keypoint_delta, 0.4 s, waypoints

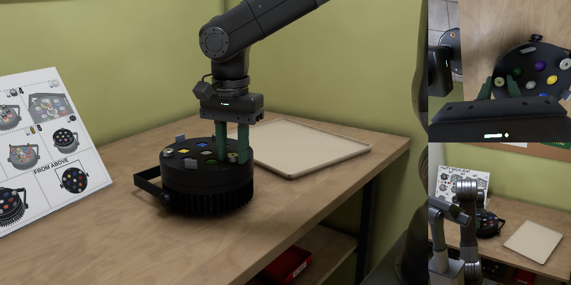R 24 296 742, 0 100 0, -87 0 49, 31. Base. Camera 414, -1 34 94, 100 4 0

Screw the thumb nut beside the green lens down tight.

R500500500504500544498500456 B500500500
